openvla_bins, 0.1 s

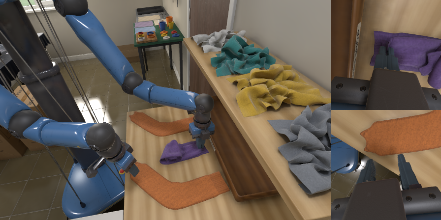R -129 212 655, 20 63 75, 79 35 -51, 45. L 155 154 799, 6 79 60, -97 19 -16, 3. Base. Camera 668, -8 -76 -65

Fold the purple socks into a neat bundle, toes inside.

128 128 128 128 128 128 123 124 124 123 131 132 123 3 128 128 128
